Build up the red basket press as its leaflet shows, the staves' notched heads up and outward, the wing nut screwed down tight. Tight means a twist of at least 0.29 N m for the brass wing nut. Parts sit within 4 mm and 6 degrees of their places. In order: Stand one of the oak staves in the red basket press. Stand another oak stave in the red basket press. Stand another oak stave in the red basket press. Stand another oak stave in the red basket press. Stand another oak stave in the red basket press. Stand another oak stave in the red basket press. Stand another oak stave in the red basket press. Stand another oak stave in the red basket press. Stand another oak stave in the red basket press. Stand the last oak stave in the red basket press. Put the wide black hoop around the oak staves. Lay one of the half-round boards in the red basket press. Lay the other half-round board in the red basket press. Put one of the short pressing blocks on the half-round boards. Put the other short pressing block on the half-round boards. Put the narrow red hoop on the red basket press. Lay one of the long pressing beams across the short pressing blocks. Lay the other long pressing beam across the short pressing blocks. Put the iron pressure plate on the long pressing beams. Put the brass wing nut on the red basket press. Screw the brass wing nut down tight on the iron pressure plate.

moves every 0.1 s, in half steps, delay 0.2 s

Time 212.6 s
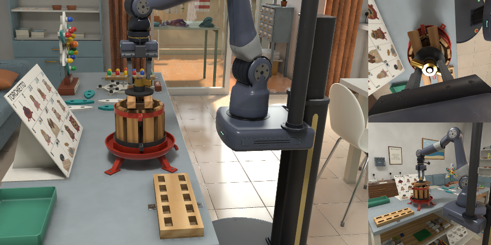C521 R464584554500600500599500514044e535494590

R502498501500568500500
R502498501500568500500
R502498504500564500500
R502498504500550500500
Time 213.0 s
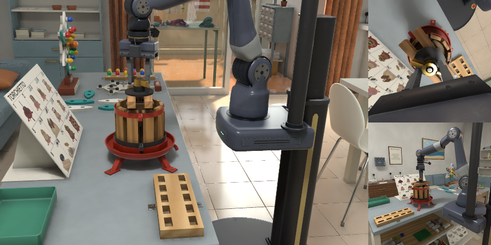C521 R464583554500600500593500464044e535494589

R502498504499532502500
R502500501500522500500
R503500502500520500500
R503500502500520500500
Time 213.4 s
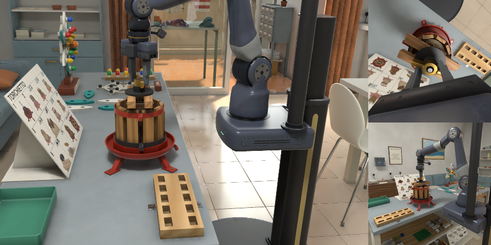C521 R464583554500600500579500439045e535494590

R503498502498520499500
R503498502498518499500
R503498502500520500500
R502498501500522500500
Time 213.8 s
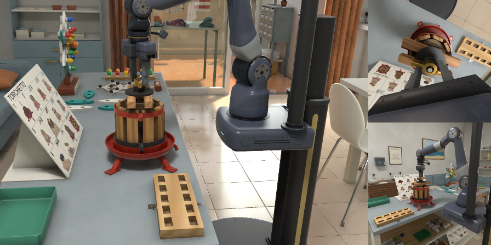C521 R464583554500600500570500429045e535494590

R502498501500522500500
R500498503500518500500
R502498504500514500500
R502498504500512500500
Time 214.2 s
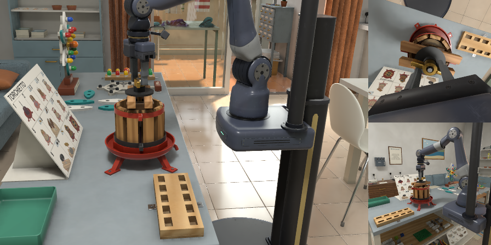C521 R464583554500600500561500421046e535494590

R503498502500512500500
R502498501500500500500
hold
hold
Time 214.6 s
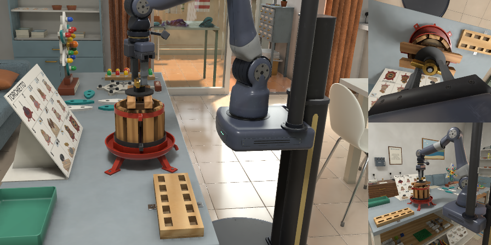C521 R464583554500600500560500420045e535494590

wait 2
R500496503500502500515
R500484503500498500500
R503468502500492500500
R509452505
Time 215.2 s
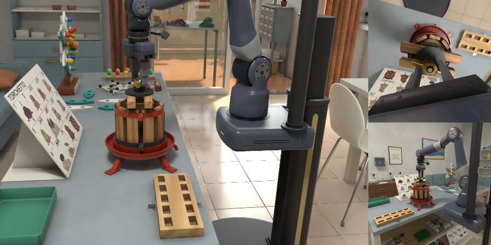C521 R464583554500600500560500420050e535494590

R515440507
R536436519
R560440530
R580444538
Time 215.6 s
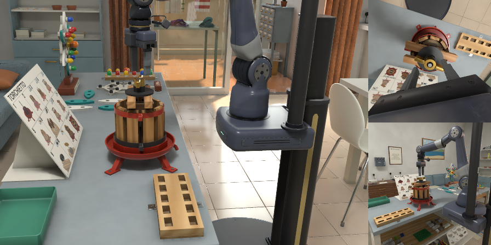C521 R466572555500600500563500422060e542492593

R586452540
R581460539
R572468534
R554478525
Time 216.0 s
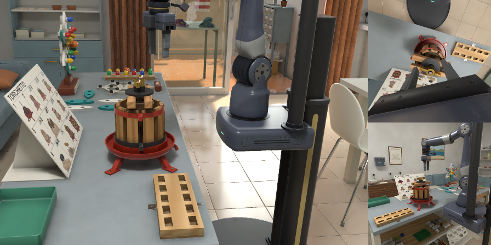C521 R483560563500600500563500422060e560489602

R535486517
R517494508
R505498504
hold
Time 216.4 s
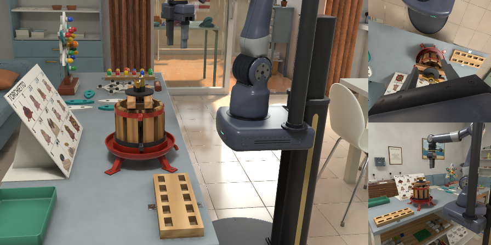C521 R494556567500600500563500422060e569489607

hold
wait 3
R497502500
hold
hold
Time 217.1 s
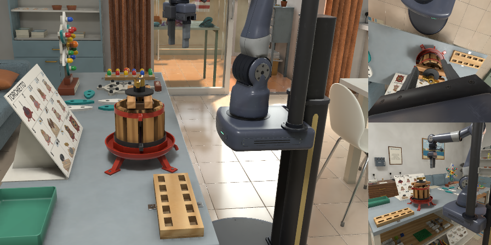C521 R494556568500600500563500422060e568489607

R502498501
hold
hold
hold
